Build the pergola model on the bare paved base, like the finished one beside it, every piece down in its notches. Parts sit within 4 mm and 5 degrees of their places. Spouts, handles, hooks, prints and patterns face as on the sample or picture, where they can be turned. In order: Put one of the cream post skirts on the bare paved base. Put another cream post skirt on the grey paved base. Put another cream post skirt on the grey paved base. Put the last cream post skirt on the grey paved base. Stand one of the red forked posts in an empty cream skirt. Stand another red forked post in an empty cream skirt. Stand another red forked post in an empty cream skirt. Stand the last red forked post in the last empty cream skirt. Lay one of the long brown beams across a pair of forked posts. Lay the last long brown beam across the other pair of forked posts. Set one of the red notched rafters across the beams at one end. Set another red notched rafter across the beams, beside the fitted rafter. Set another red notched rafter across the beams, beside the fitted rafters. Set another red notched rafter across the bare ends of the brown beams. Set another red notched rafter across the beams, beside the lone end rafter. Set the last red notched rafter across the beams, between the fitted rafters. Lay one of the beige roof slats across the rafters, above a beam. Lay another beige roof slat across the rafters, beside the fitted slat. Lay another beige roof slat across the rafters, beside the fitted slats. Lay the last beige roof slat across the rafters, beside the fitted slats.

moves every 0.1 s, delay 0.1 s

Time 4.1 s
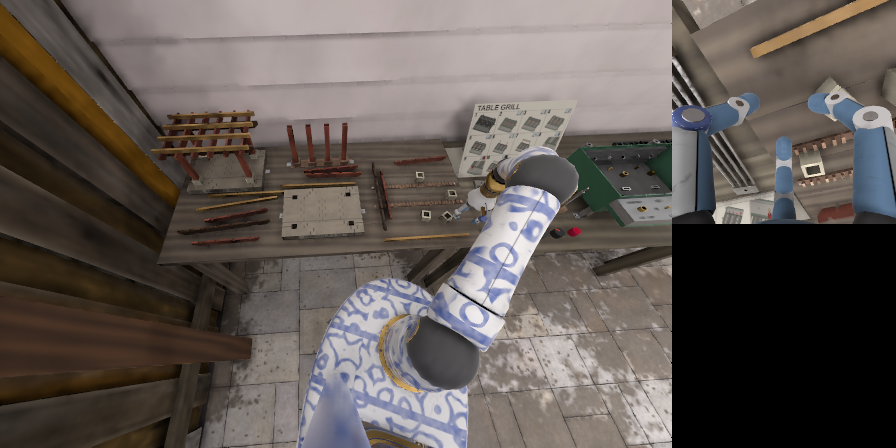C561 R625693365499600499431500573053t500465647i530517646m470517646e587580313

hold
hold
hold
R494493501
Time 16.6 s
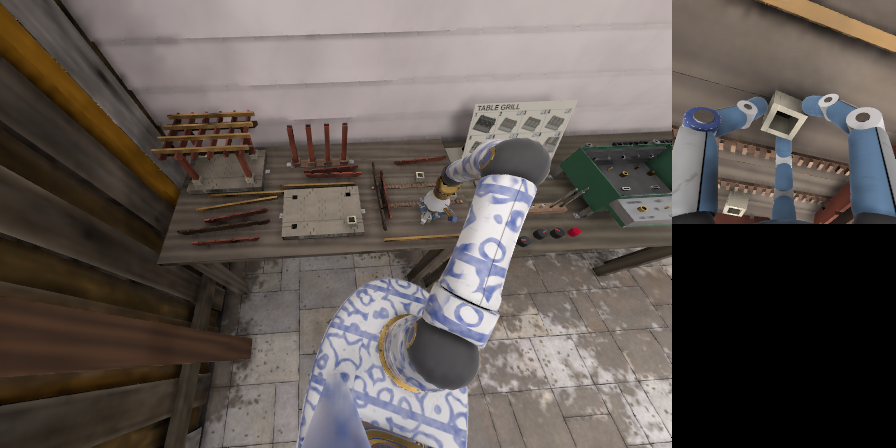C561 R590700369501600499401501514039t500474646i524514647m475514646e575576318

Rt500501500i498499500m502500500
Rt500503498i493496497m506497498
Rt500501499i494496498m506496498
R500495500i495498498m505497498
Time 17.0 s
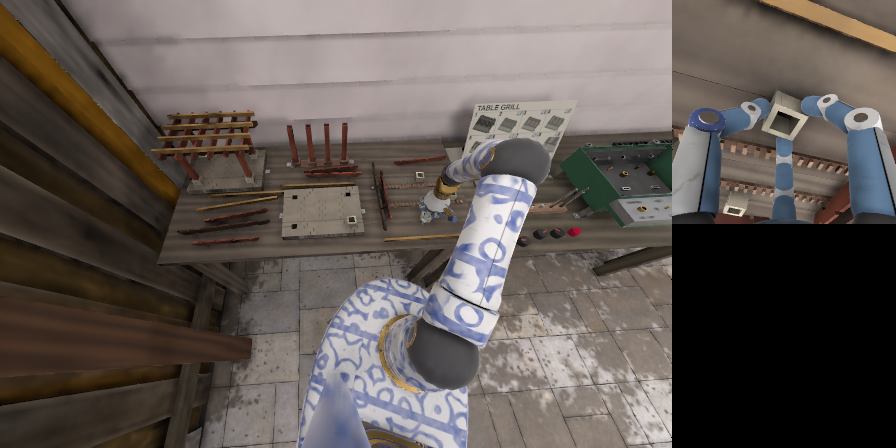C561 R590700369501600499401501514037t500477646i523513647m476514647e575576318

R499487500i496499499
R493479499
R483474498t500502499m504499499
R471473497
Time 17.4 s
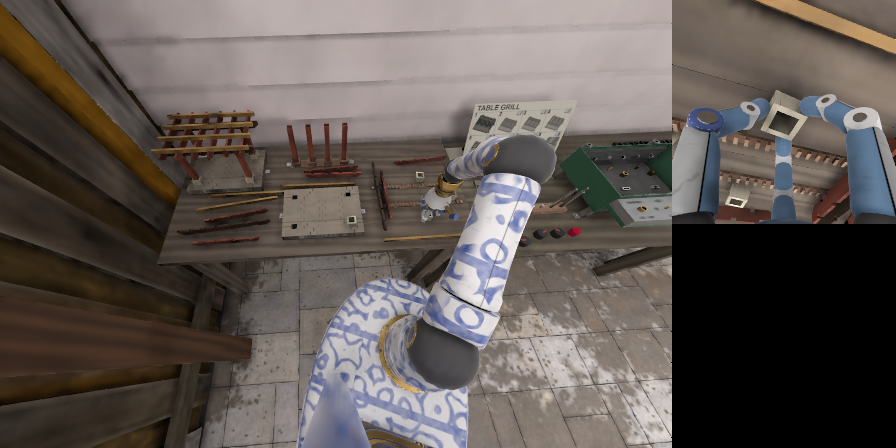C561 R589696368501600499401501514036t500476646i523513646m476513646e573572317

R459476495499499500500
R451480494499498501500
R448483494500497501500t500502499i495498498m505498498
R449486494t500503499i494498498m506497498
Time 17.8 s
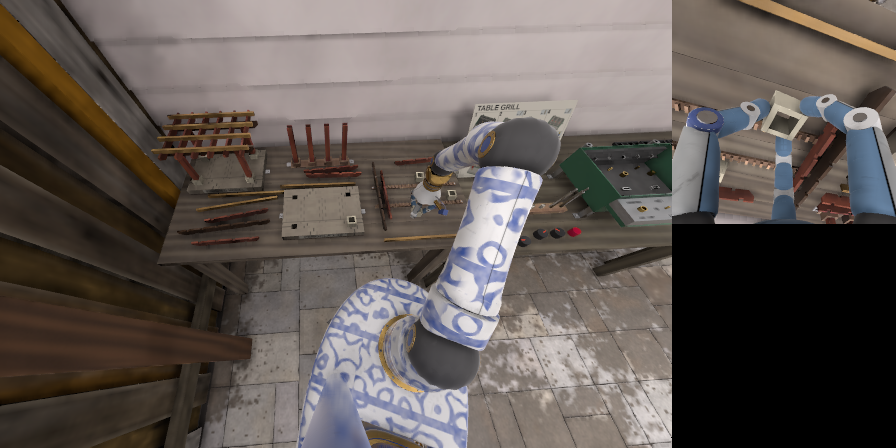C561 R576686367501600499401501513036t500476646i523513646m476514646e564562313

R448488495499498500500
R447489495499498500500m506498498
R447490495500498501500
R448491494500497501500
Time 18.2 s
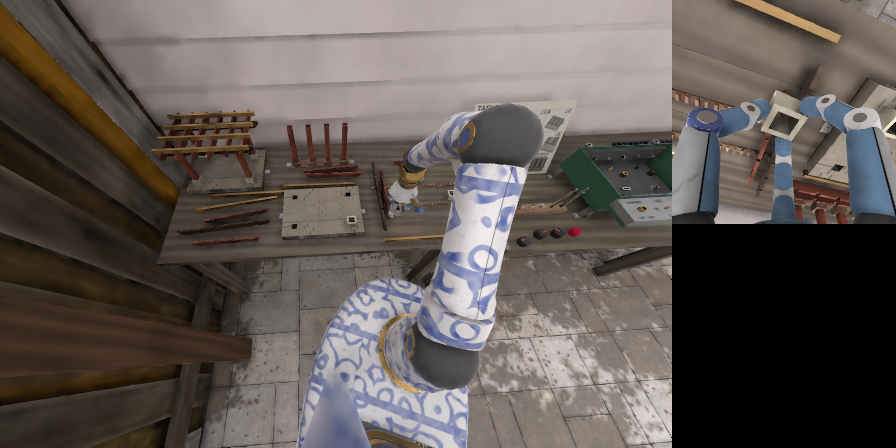C561 R551680364501600499400501510035t500477646i523513646m476513646e552556311

R448491494
R446492495500498501500
R446494495500498501500
R447496495500497501500
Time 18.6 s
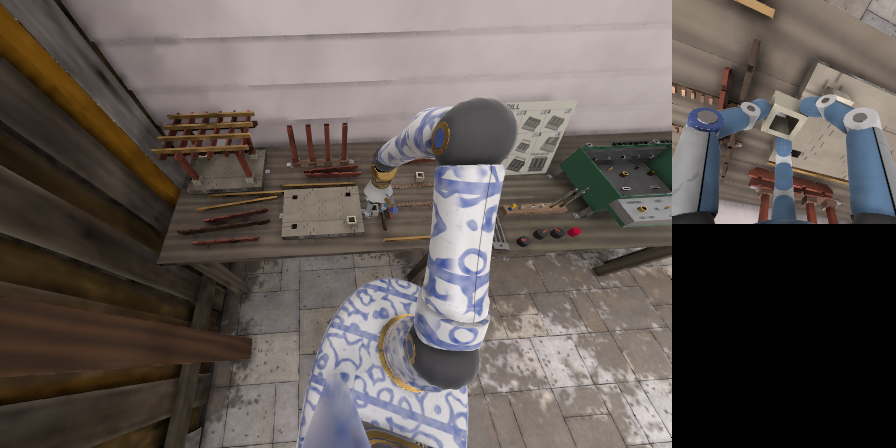C561 R529676362500600500400500507035t500477646i523513646m476513646e541553309

R447497495
R447498495500498500500e469504498
R446500495500498500500
R446501495500497501500
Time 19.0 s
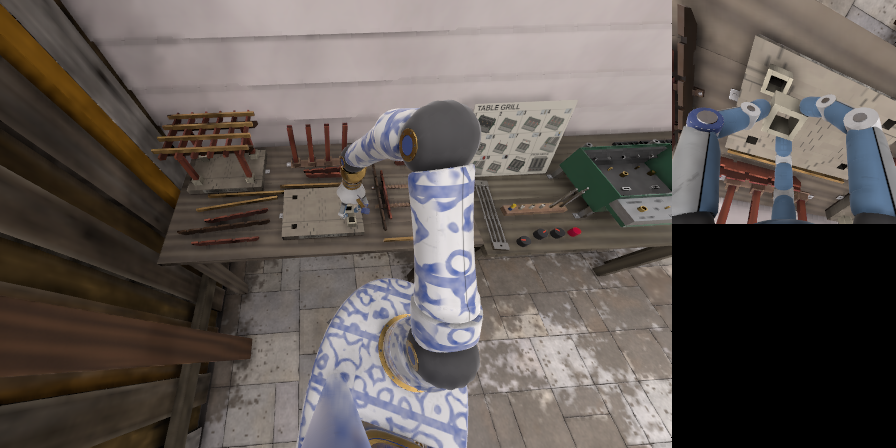C561 R510675360500600500400500504035t500477646i523513646m476513646e529554308

R447502495500497501500
R447503495
R447505495500498501500
R448508495500498501500
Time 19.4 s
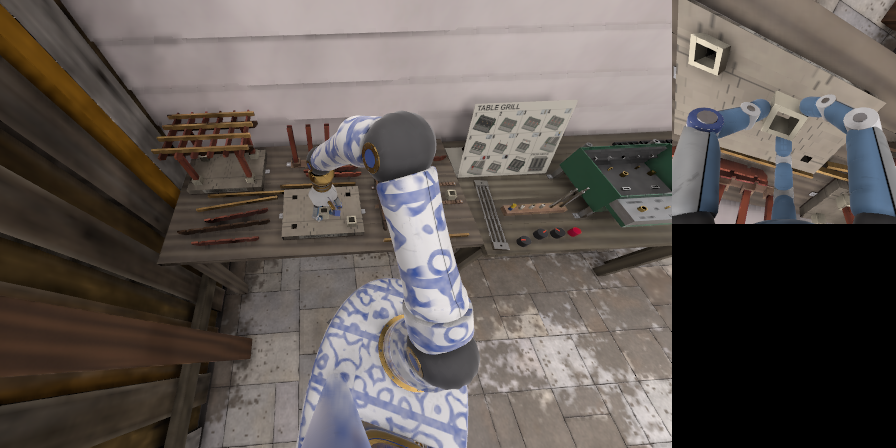C561 R485676357500600500400500500035t500477646i523513646m476513646e517558308

R451511495500498501500
R458515496
R468518497
R479519498
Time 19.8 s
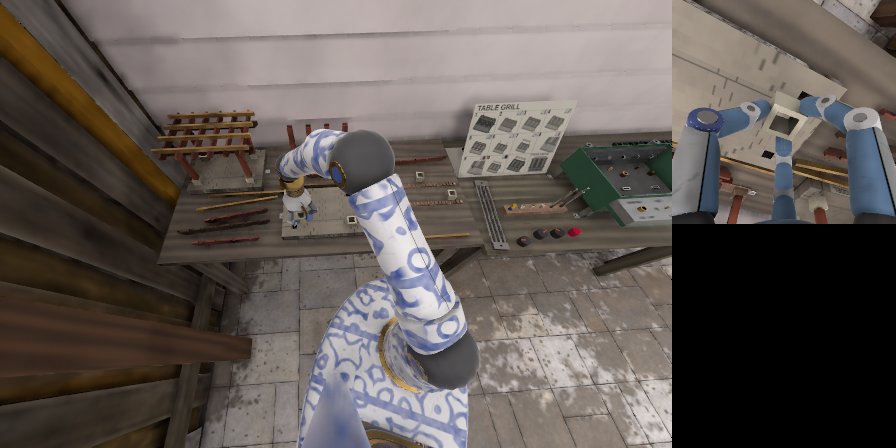C561 R464681355500600499400500498035t500477646i523513646m476513646e506566309

R489517498
R496512499
R500505500
hold
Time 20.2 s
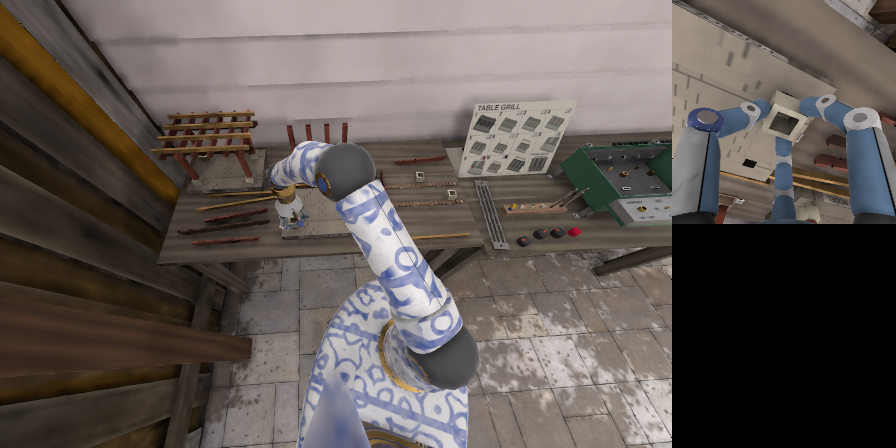C561 R458688354499600499400499498035t500477646i523513646m476513646e502572310

hold
hold
R499502500
R497505500501501499500
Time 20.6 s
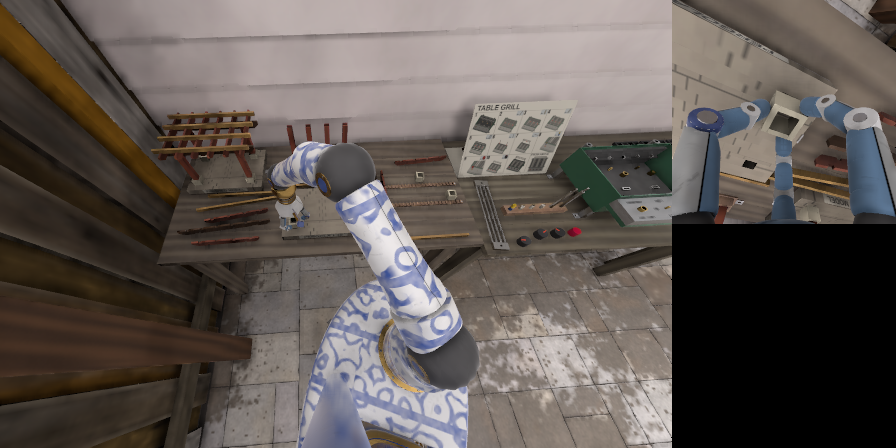C561 R458688354499600500400499498035t500477646i523513646m476513646e502572310

R497507500501502499500t500502500i494499499m507497498
R498507500
R500507500
R500507499i494499498m506498498
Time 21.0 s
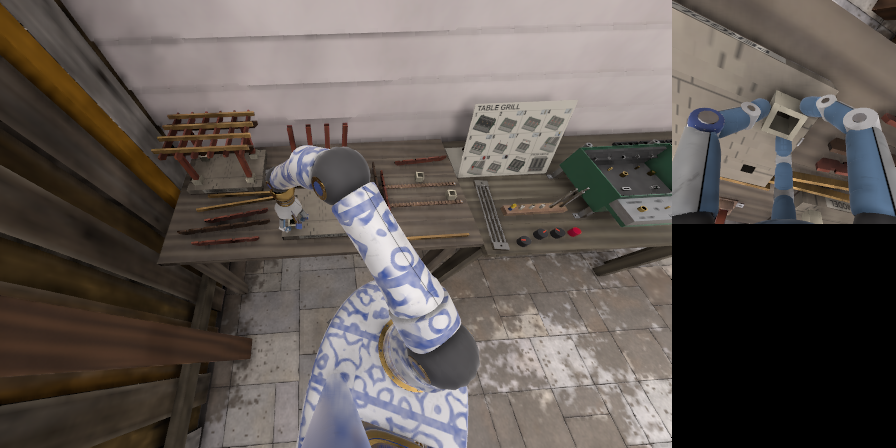C561 R457691354500600501400500499036t500477646i523513647m476513646e500574310

R500504499
hold
hold
hold
hold
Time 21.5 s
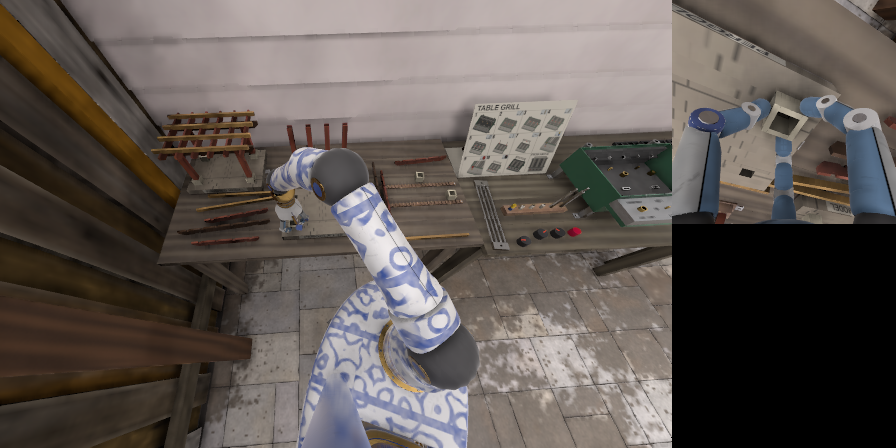C561 R457692354500600501400500499036t500477646i523513647m475514646e499575310

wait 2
Rt500501499i497499499m503499499
Rt500499500i499500500m501500500
Ri501500500m499500500
Rt500498500i502501500m499501500
Rt500497500m498501500
Rt500497500i502502500m498502500
Rt500492500i505503500m494504500
Rm496503500
Rm499501500
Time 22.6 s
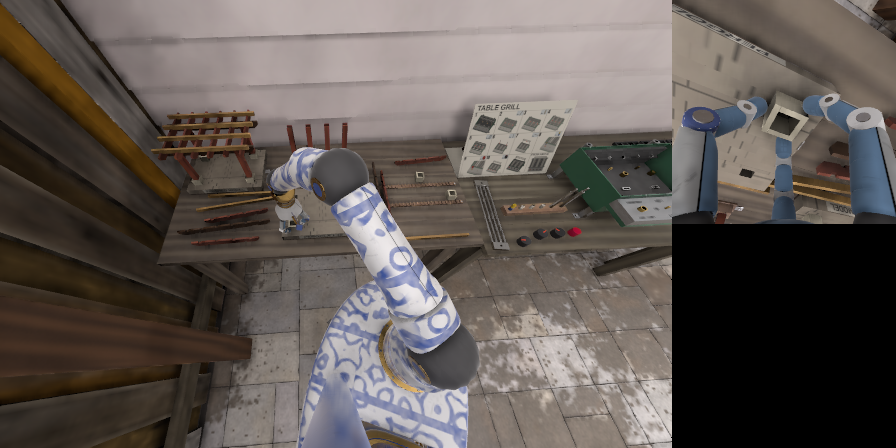C561 R457692354500600501400500499042t500473646i525515647m473515647e499575310

Rt500498500
R500495500
R501485500
R508476499
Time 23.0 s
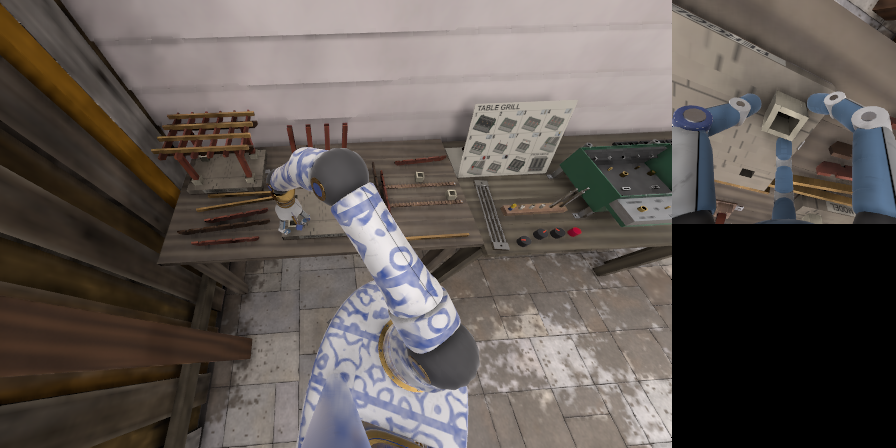C561 R457692354500600501400500499052t500467646i529517647m470517647e500575310

R520473499
R534476500
R546482501
R554487500
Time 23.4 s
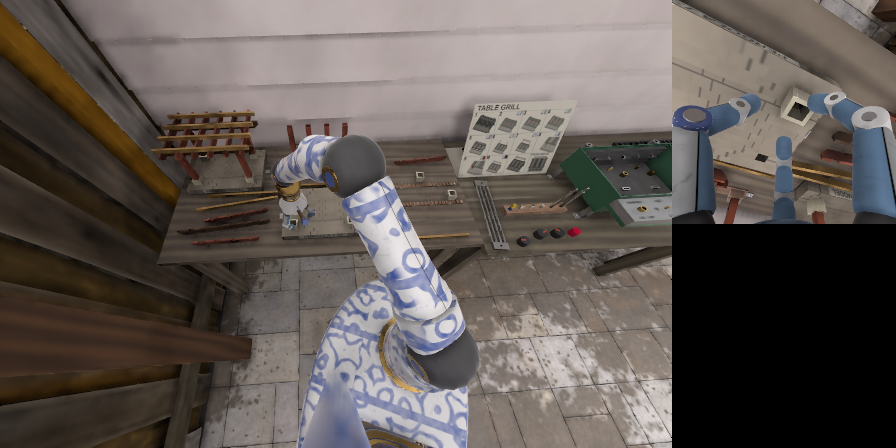C561 R465682354500600501400500499052t500467646i529517647m471517647e506565308

R557490500e528479495
R557493500e527482496
R557495500e529485497
R557496500e530487498
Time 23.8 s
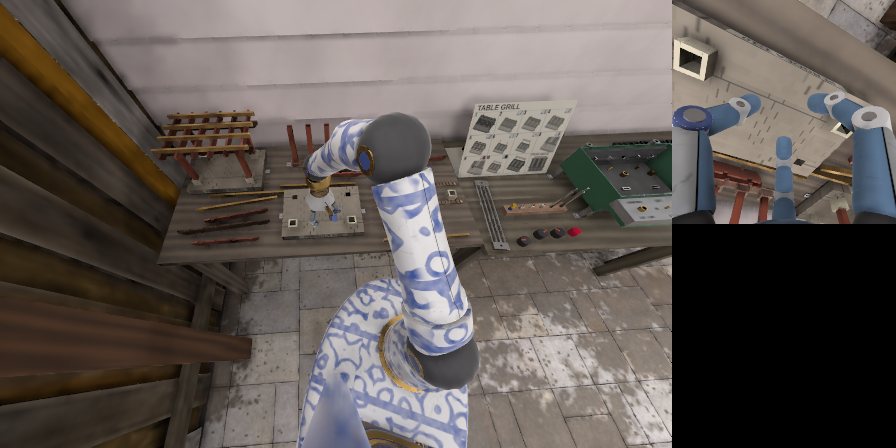C561 R488677354499600501400499499052t500467646i529517647m471517647e519556307

R557497499e530489498
R557497500500501499500e530491498
R557499500500502499500
R557500500500504499500
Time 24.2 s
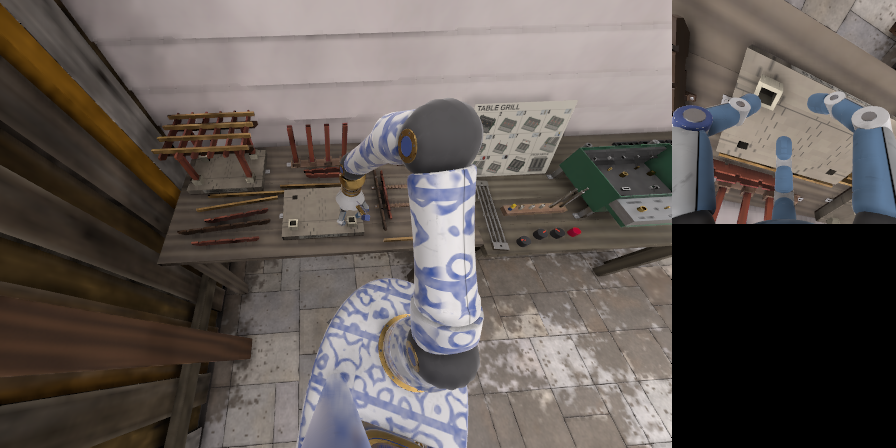C561 R512676354499600501400499500052t500467646i529517647m471517647e532551306

R557500500499505499500
R557501500499506499500
R557502500500506500500
R557504500500506500500
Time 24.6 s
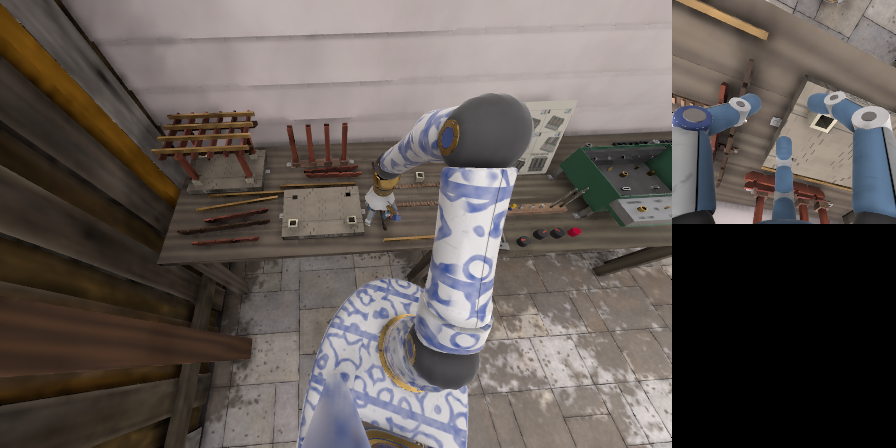C561 R536676355500600500400500506052t500467646i529517647m471517647e544550305

R557504500500506499500
R557504500500506499500
R557503499500506499500
R557503499500506499500
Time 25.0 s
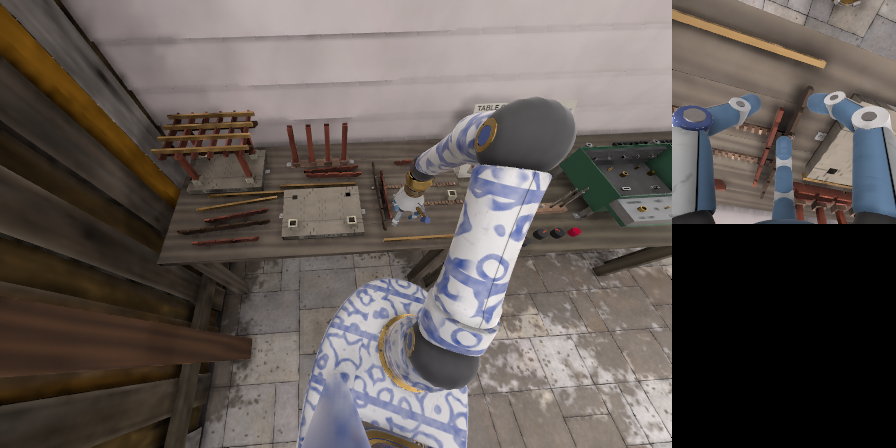C561 R559678355500600500401500515052t500467646i529517647m471517647e557551305

R557503500500506499500
R557503500500506500500
R557502499500506500500e525511499
R557501499500506499500
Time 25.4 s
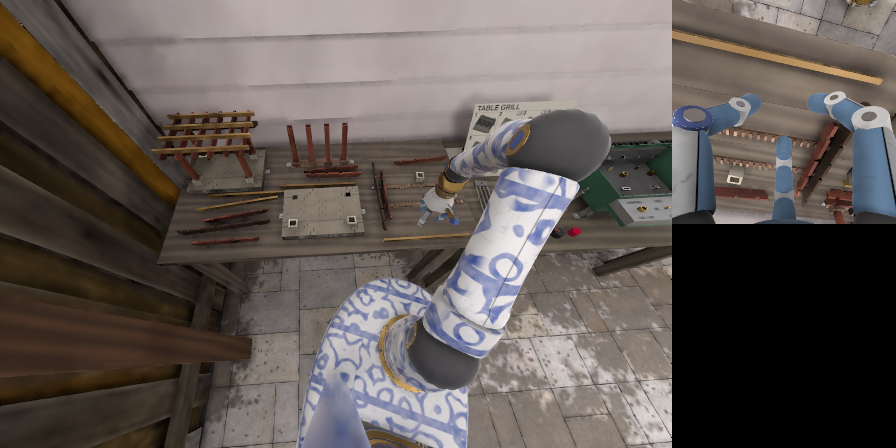C561 R583679355500600500403500524052t500467646i529517647m471517647e569554304

R556501500500506499500
R557501500500506500500
R557500499500506500500
R557500499500506499500
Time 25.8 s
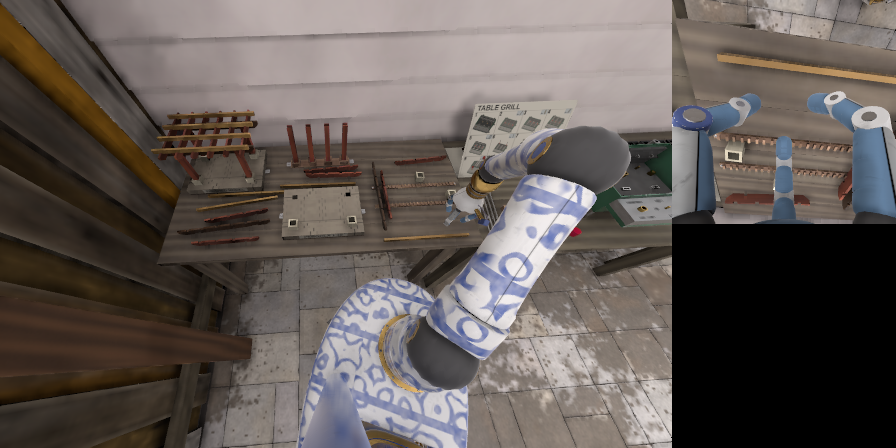C561 R604680355500600499405500531052t500467646i529517647m471517647e580560304

R557501500500506499500
R554504500500505499500
R549506500500504499500
R539508500
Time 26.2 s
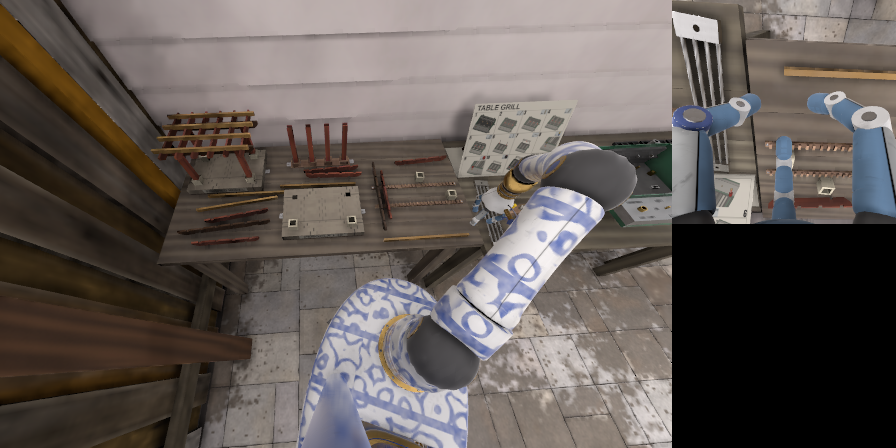C561 R631680355500600499408500540052t500467646i529517647m471517647e591569303

R525511500
R512510500
R504505500
hold
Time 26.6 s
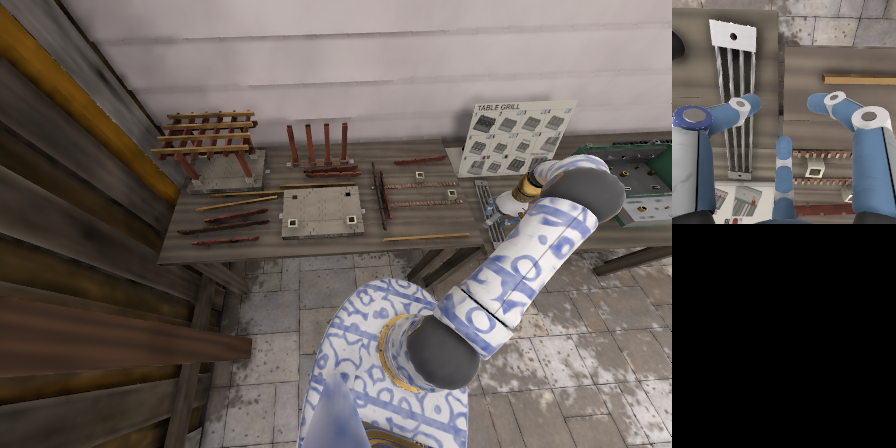C561 R642684355500600499409500541052t500467646i529517647m471517647e598578304

R500500500500501500500
hold
hold
B502500503
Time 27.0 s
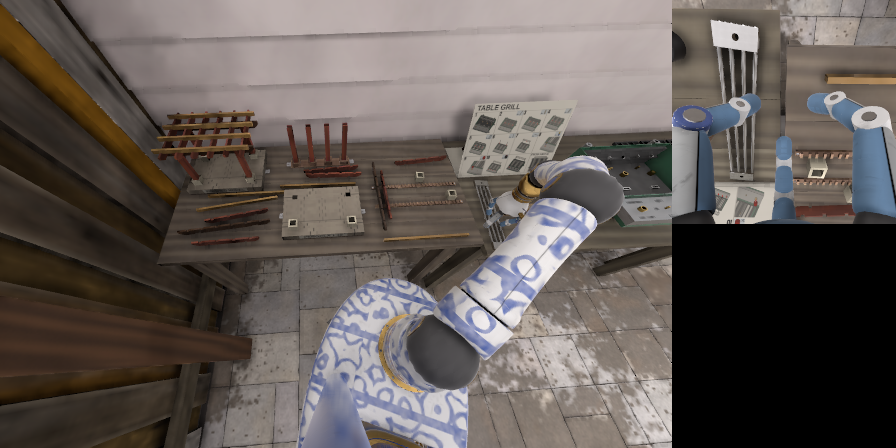C561 R643685355500600499409501542052t500467646i529517647m471517647e598579304

B508501511
B516502522
B524503533
R499500501 B531504542
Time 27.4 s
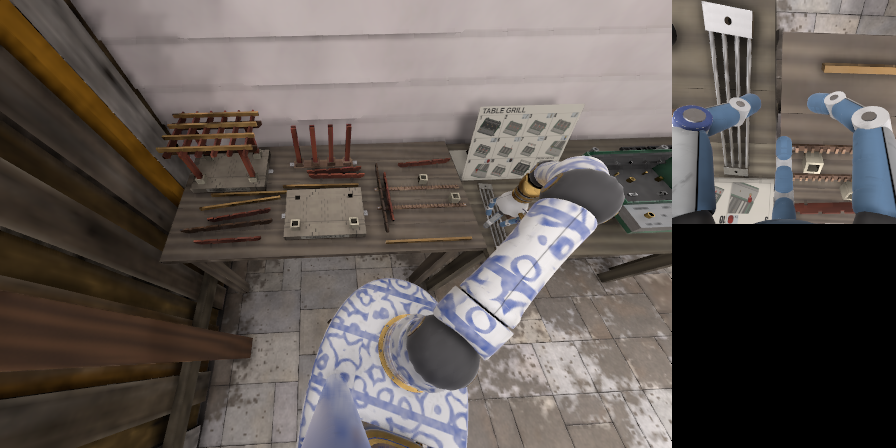C561 R643685355500600499409501542052t500467646i529517647m471517647e598579304

B536505550
B539506554
B539507556
B538506554
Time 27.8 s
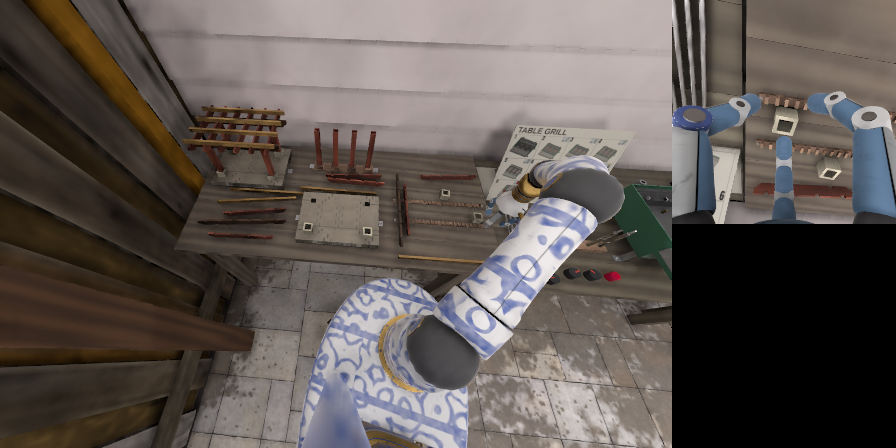C561 R643685355500600499409501542052t500467646i529517647m471517647e596578307

B536505550
B532504543
B525504535
B517503524
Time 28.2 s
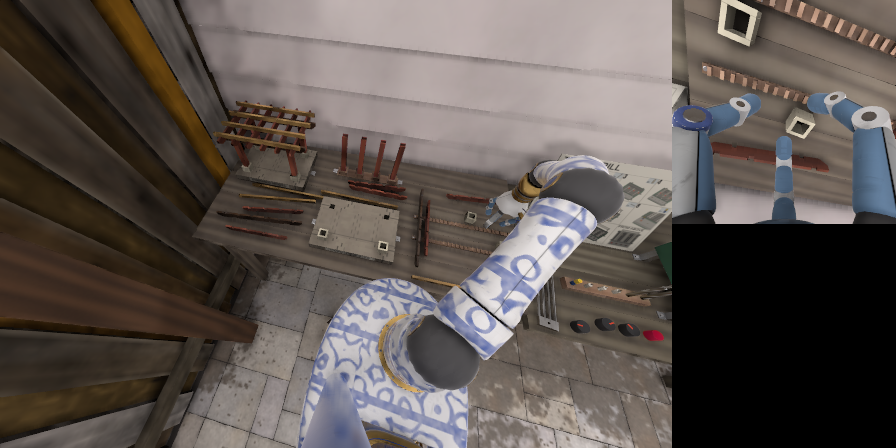C561 R642685355500600499409501542052t500467646i529517647m471517647e597578304

B508501512
hold
hold
hold
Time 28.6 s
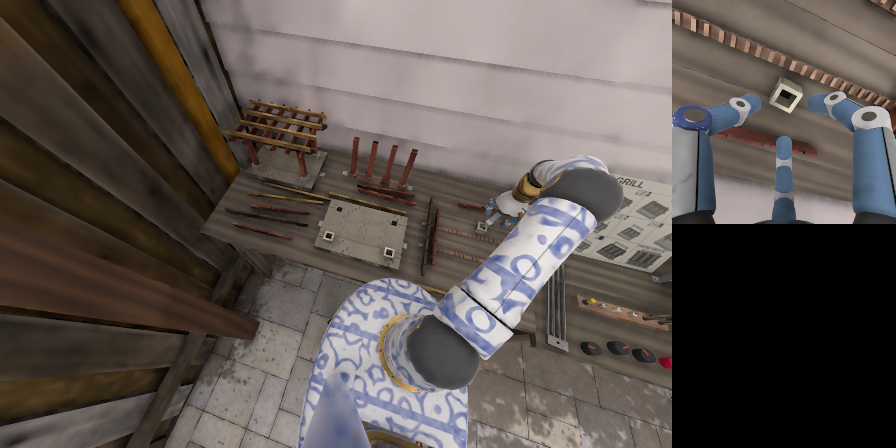C561 R643685355500600498409501542052t500467646i529517647m471517647e597578304

hold
R499508501
R497517501
R497524502
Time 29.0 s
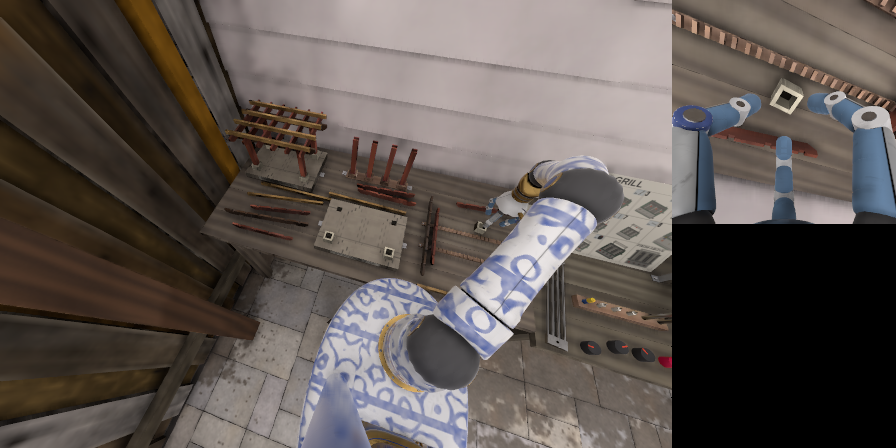C561 R643686355500600499409501542052t500467646i529517647m471517647e598579304

R498526501
R499524500
R500518500
R500510500
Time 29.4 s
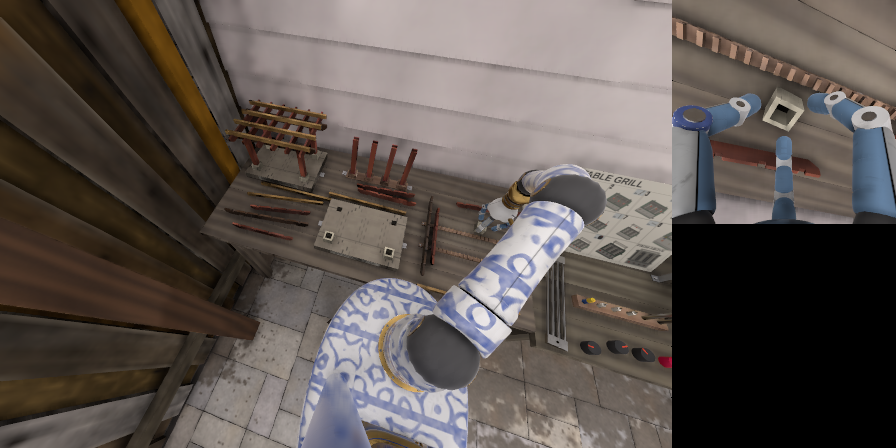C561 R641696356500600498409501542052t500467646i529517647m471517647e599585306

hold
hold
hold
hold
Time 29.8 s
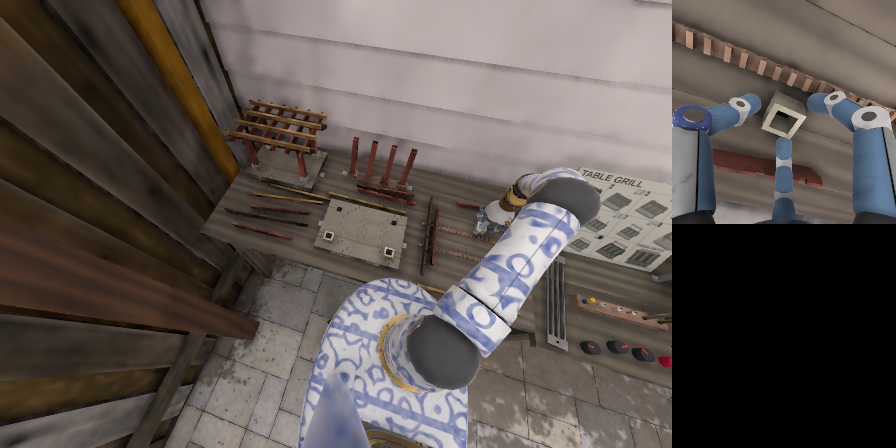C561 R641699356500600499409501542052t500467646i529517647m471517647e599587307

Rt500502500i497498500m502499500
Rt500504500i496497500m504498500
Rt500504500i496497500m504498500
Rt500504500i495497500m504498500
Rt500504500i495498500m504498500
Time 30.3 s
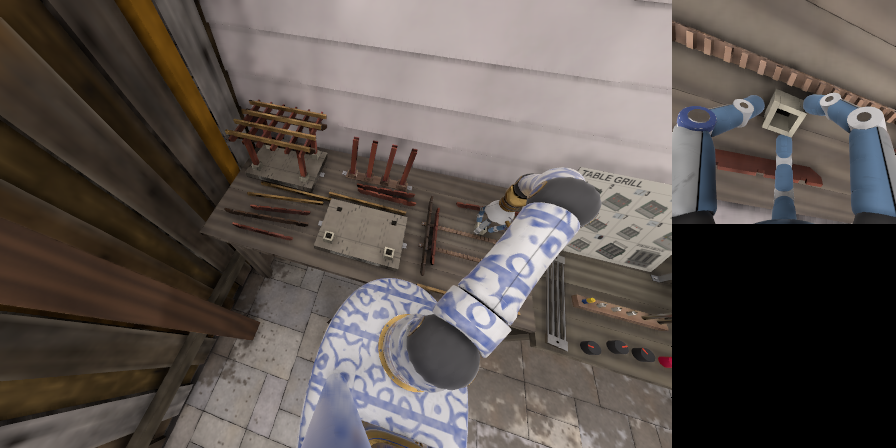C561 R641699356500600499409501542043t500470646i526514647m474515647e599587307

Rt500504500i495498500m504497500
Rt500504500i499500500m499500500
Rt500504501m500501500
Rt500504500
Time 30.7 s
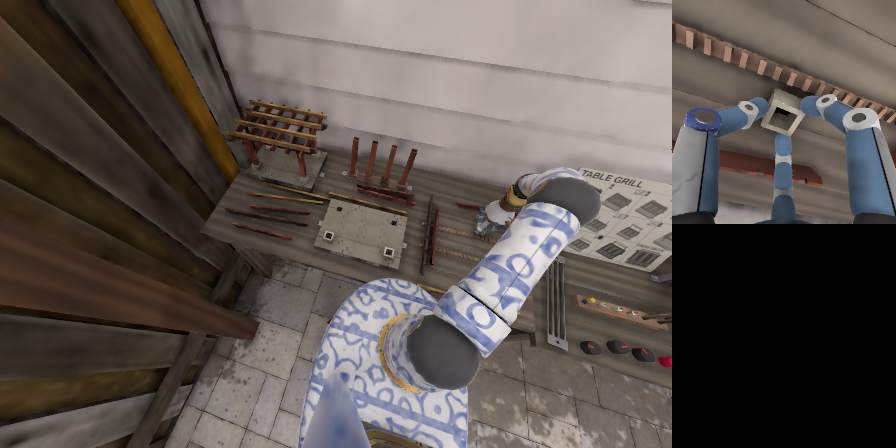C561 R642699356500600499409501542038t500475646i524513647m475514647e599587307

Rt500501499i495497498m505498498
R500498500t500502498i491495497m508495497
R499491500
R496483500i493497498
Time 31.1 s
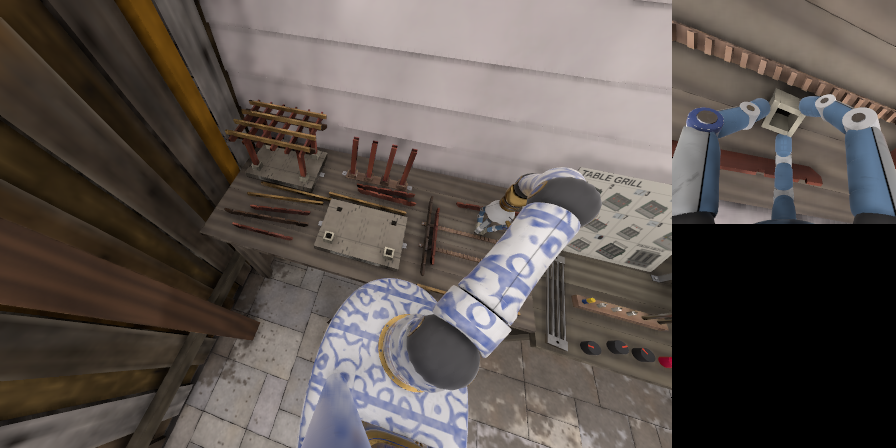C561 R641698356500600499409501542035t500476646i522512647m475513646e599587307

R484476502t500503499i494499498m507498498
R471473504
R457476506
R449482506i494498498
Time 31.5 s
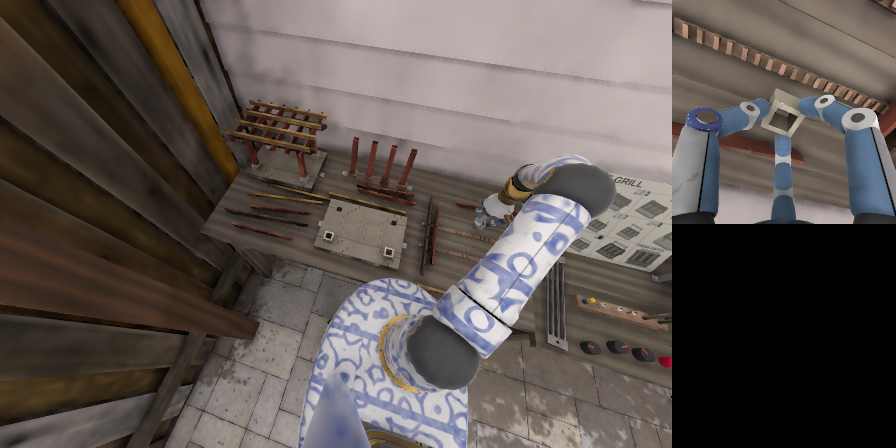C561 R633688357501600499409501542035t500476646i522512647m475513646e595578306

R445486506500499501500
R444488506
R443489504499498501500
R443489502499497501500
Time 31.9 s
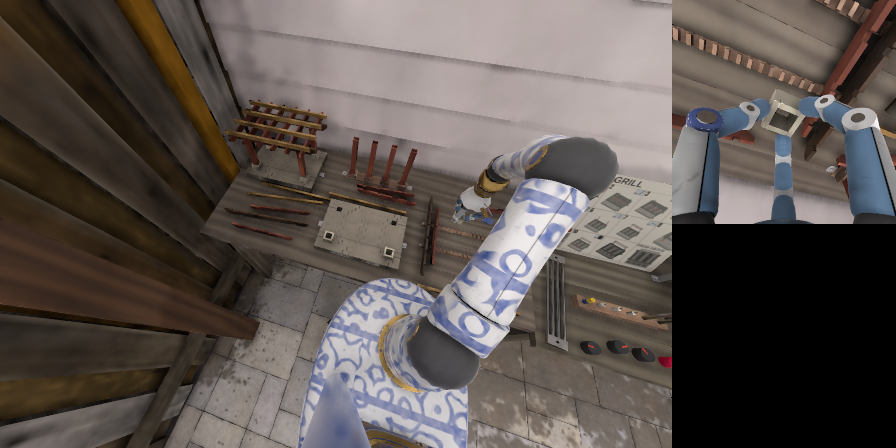C561 R613683359500600499409501541035t500476646i522512647m475513646e583566307

R444489499
R444490497500498501500
R444495497500497501500
R443499498500497501500
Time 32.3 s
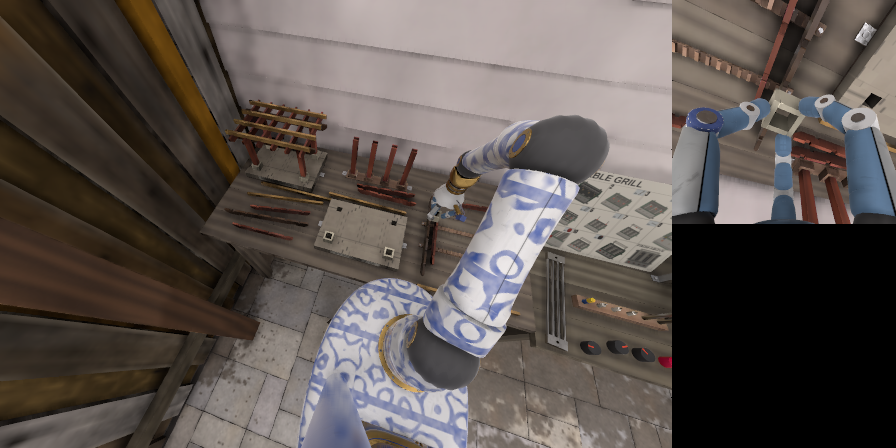C561 R586678358500600499407500538035t500476646i522512647m475513646e571557306

R444503500499497501500
R447507501e471499508
R455510502500498501500
R464512502
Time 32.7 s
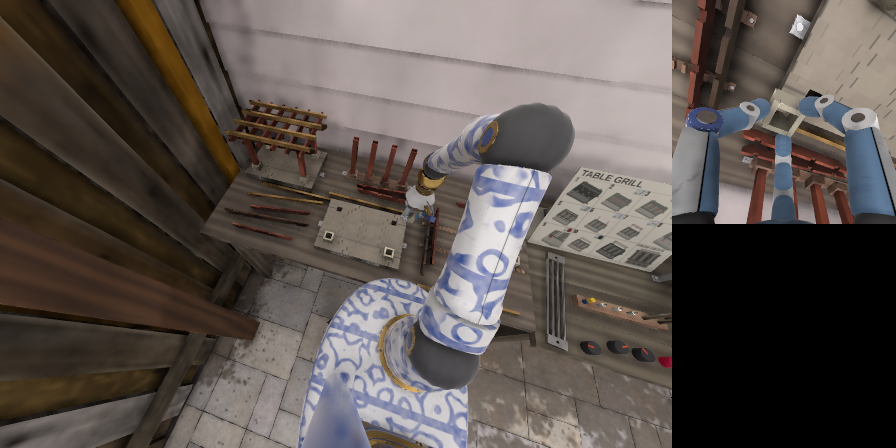C561 R564680358500600499406500534035t500476646i522512647m475513646e559554308

R477514500
R489515500
R496509500i493499498
hold
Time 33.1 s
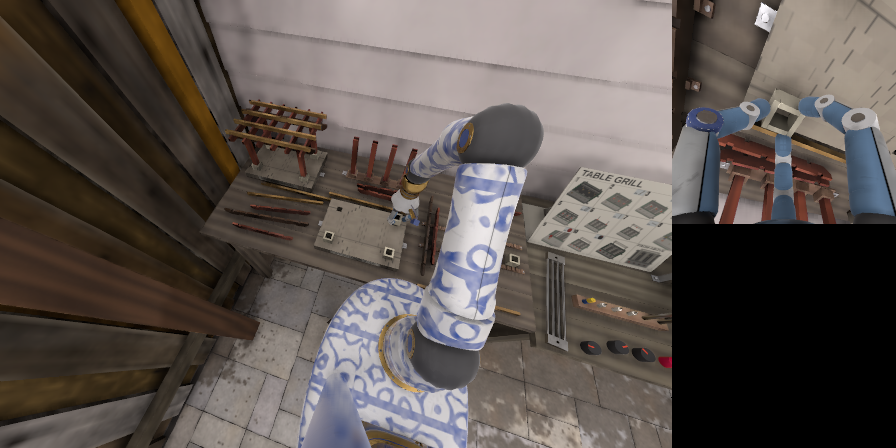C561 R556685358499600499406500534035t500476646i522512647m475513646e554557311

hold
hold
R501503501
R501506502499500499500
R500507502
